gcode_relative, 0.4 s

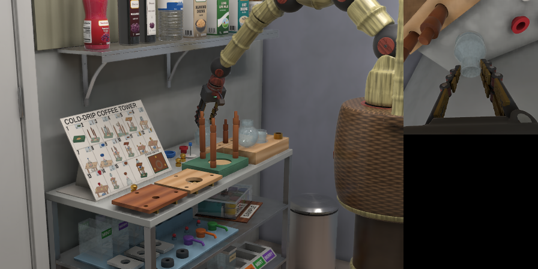R 831 -247 114, 40 -30 -87, 60 80 0, 45. Base. Camera -282 1963 657, 44 -87 -24, -89 -45 0

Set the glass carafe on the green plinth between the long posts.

G91 G1 X-18.6 Y49.1 Z70.5 A-2.1 B-2.9 C3.2 S39.8
